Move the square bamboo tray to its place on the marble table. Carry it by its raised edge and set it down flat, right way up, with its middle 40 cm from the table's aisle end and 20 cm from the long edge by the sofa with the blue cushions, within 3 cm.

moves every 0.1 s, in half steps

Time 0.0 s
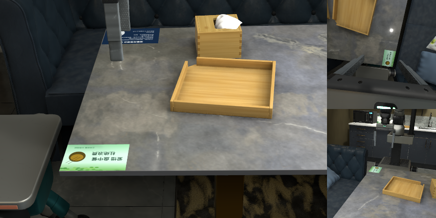C533 R473619492500600500497500400128e404494505

R500500500500500500489
R516508505500502500500
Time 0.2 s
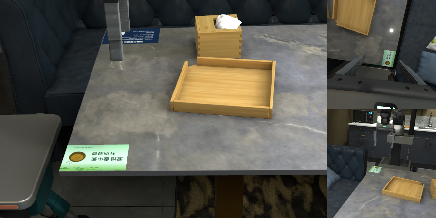C533 R473619492500600500497500400117e404494505

R541520515500504500480
R569534526500504500500
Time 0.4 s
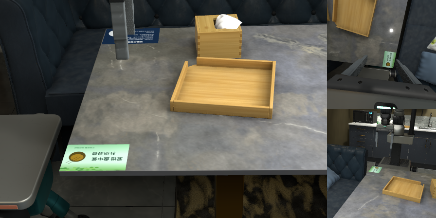C533 R477621493500600500496500400105e406496505

R589542536500506500489
R600548539500506500500
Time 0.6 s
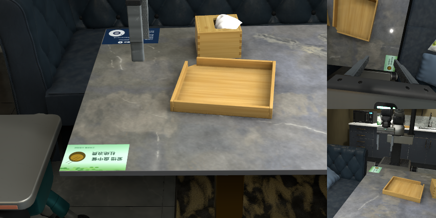C533 R485624496500600500494500400094e413500506

R606550541500508500489
R607552540
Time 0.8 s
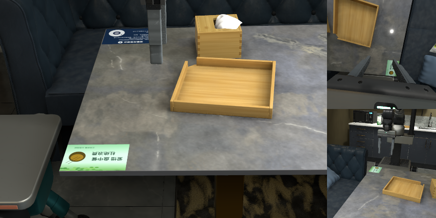C533 R494629500499600500492500400083e420507508

R606554541499506498489
R603560540501506497500
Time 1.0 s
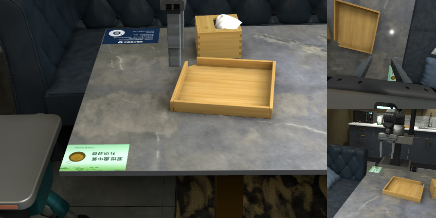C533 R503633503499600500490500400072e427514509

R600564539501508497488
R596572535501508497500
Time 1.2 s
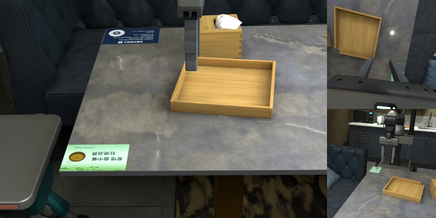C533 R511639507499600500488500401060e433523511

R590580533499508498500
R575586530499508498500
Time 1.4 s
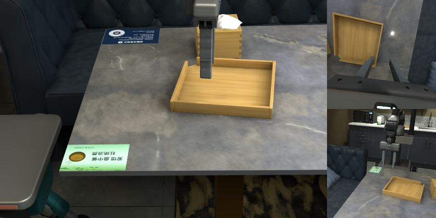C533 R519646510499600500485500401060e439534512

R558588522
R538578514501506497500
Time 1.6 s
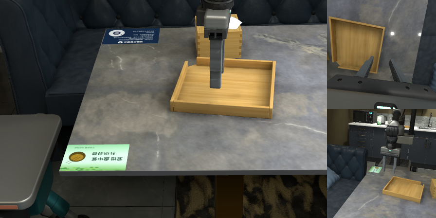C533 R524653511499600500484499401060e443545513

R524564508501506497500
R511542504
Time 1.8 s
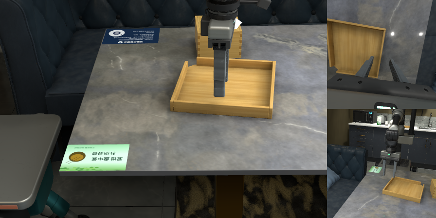C533 R525659512500600500482500402060e445552513

R504522500
hold
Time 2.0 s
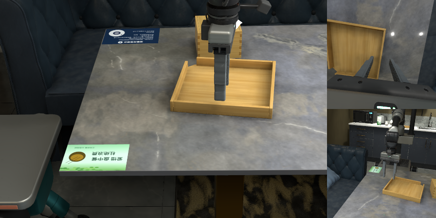C533 R526660512500600500481500402060e445554513

hold
hold
R500504500
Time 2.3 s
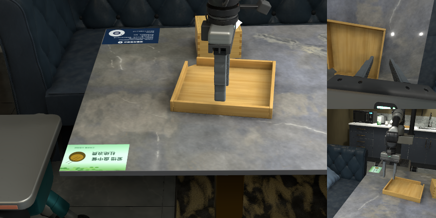C533 R526661512500600500481500402060e445554513

R497526504
R496550504
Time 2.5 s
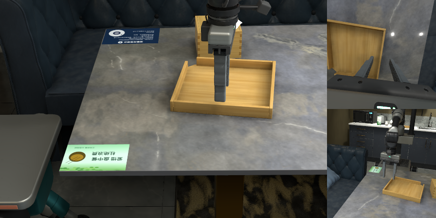C533 R526662512500600500481500402060e445554513

R496562506
R497560504500502500500
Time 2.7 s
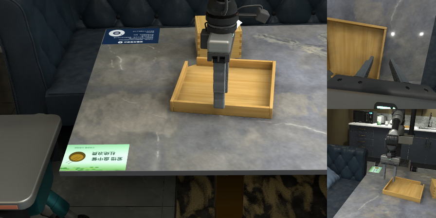C533 R525667513500600500481500402060e446558514

R499548503
R498534501
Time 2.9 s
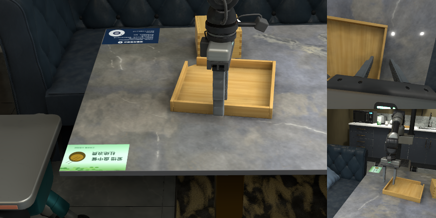C533 R525672513500600500481500402060e446561514

R500518500500500500500
hold
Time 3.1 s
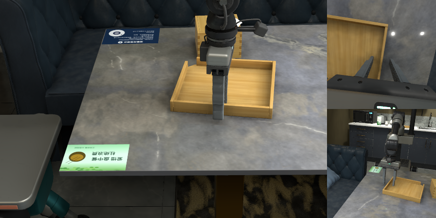C533 R525674513500600500480500402060e446563514

R500502500
hold
hold
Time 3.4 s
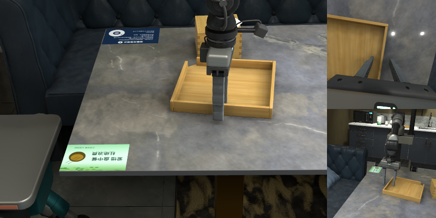C533 R525674513500600500481500402060e447563514

R500500500500500500460
R500500500500500500460
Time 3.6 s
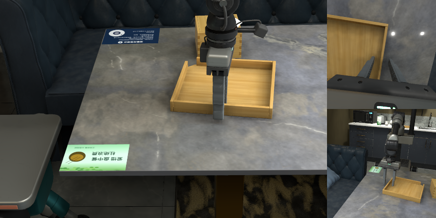C533 R525674513500600500481500402041e447563514

R500500500500500500460
R500500500500500500469
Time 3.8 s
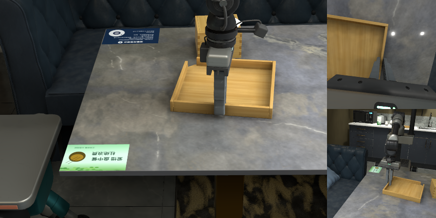C533 R525674513500600500481500402007e447563514

hold
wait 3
R500490500
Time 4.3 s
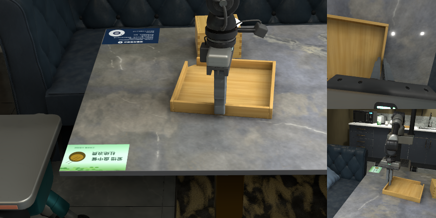C533 R525674513500600500481500402008e447563514

R499478498
R502460495
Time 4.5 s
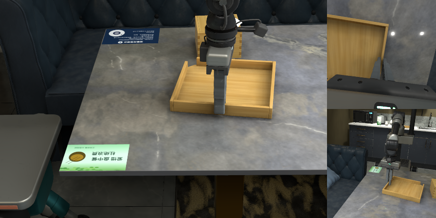C533 R525673513500600499481499402008e446562514

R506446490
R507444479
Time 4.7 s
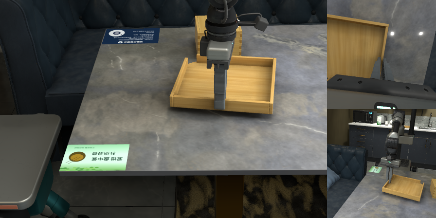C533 R525669512500600499481499402008e446559514

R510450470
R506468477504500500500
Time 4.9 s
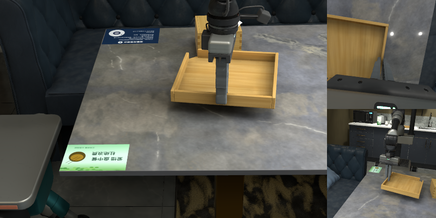C533 R526665510500600499481499402008e446557512

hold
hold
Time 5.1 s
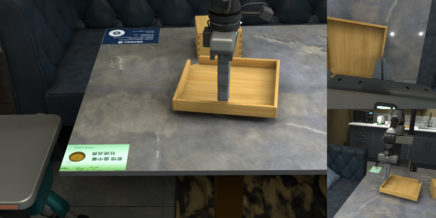C533 R526662508500600501481500402000e446556511

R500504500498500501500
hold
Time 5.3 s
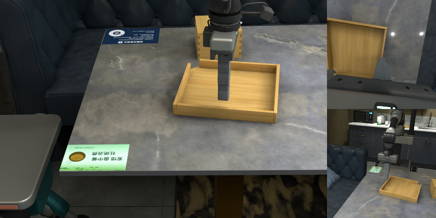C533 R526662508500600501481501402000e446556511

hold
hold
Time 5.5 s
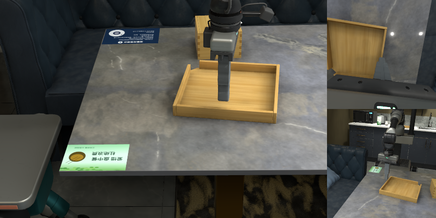C533 R526663508500600500481500402000e446557511

R500500500500500500540
R500500500500500500540
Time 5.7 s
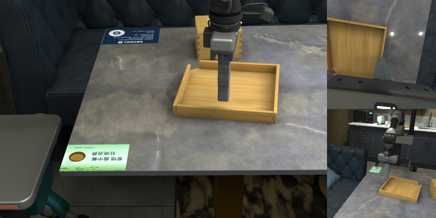C533 R526663508500600500481500402008e446557511

R500500500500500500540
R500500500500500500531
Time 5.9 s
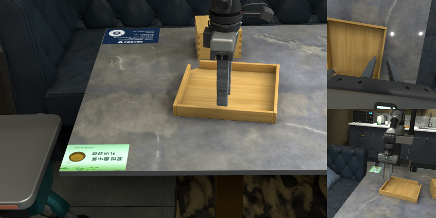C533 R526663508500600500481500402048e446557511

hold
hold
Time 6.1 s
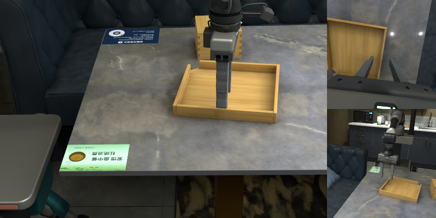C533 R526663508500600500481500402060e446557511

hold
R500516500
R500538500
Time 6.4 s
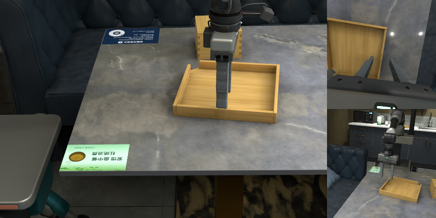C533 R526663508500600500481500402060e446557511

R500552500
R500554500
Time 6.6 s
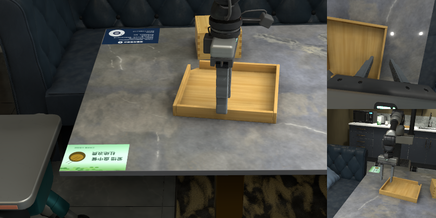C533 R526668508499600500481500402060e446561511

R502542499
R500532500
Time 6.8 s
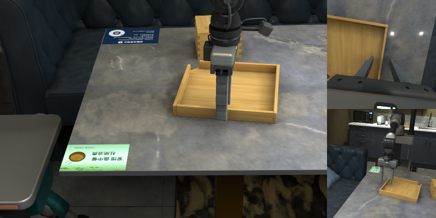C533 R526672508499600500481500402060e447565511

R500518500
R500508500
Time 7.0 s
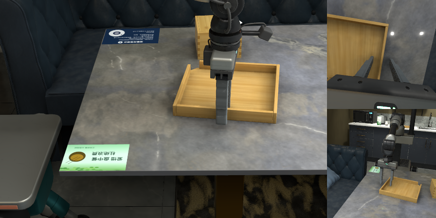C533 R526674508499600500481500402060e447566511

hold
hold
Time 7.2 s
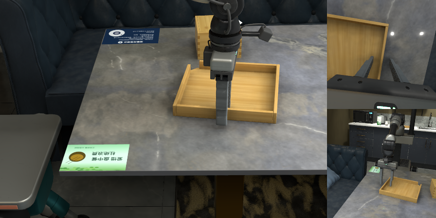C533 R526674508500600500481500402060e447566511

R500500500500500500460
R500500500500500500460
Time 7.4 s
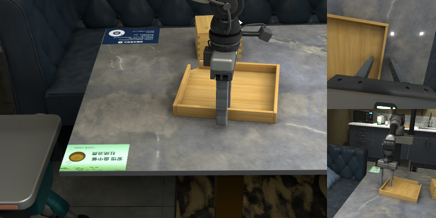C533 R526674508500600500481500402048e447566511

R500500500500500500460
R500500500500500500463
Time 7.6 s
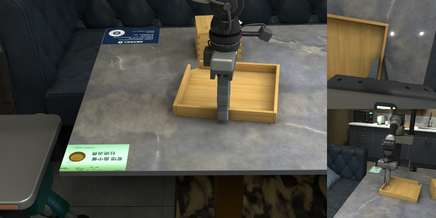C533 R526674508500600500481500402010e447566511

hold
hold
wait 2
